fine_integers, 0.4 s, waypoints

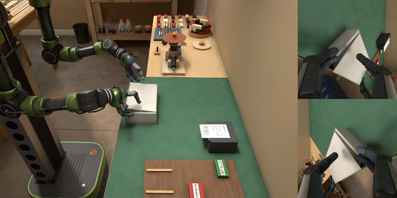R 539 -142 108, 53 34 -78, -57 -53 -62, 45, tips 0 -32 146, 12 31 146, -12 30 147. L 541 83 108, 53 -34 -78, 57 -54 62, 44, tips 0 31 145, 12 -30 147, -12 -30 146. Base. Camera 673 -935 813, -6 77 -64, 100 6 -3
53853,-14181,10800,-22958,10497,-4809,4528,0,-3199,14574,1152,3051,14627,-1151,3029,14653,54101,8338,10768,22985,10482,4816,4436,0,3116,14531,1152,-3033,14656,-1151,-3029,14630,0,0,0

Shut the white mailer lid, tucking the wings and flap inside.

54049,-13257,11310,-22921,10521,-4704,4559,0,-3204,14569,1151,3100,14618,-1152,3039,14647,54195,7452,11307,23032,10452,4697,4471,0,3144,14535,1152,-3011,14664,-1151,-3071,14638,-15,6,1
